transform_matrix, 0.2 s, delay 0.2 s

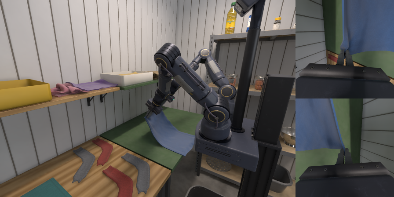R 525 -97 221, 55 0 -84, 84 1 55, 3. L 503 141 198, 54 0 -84, -84 0 -54, 5. Base. Camera -36 909 585, 55 -79 -27, -82 -58 1
right matrix: -0.010 0.838 0.545 0.525 1.000 0.010 0.002 -0.097 -0.004 0.545 -0.838 0.221; gripper: 0.003
left matrix: 0.003 -0.840 0.542 0.503 -1.000 -0.003 0.000 0.141 0.001 -0.542 -0.840 0.198; gripper: 0.005
base: 0.000 0.000 0.000

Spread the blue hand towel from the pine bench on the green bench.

right matrix: -0.011 0.791 0.611 0.581 1.000 0.013 0.001 -0.097 -0.007 0.611 -0.791 0.153
left matrix: 0.005 -0.793 0.610 0.555 -1.000 -0.004 0.003 0.142 0.000 -0.610 -0.793 0.136; gripper: 0.000
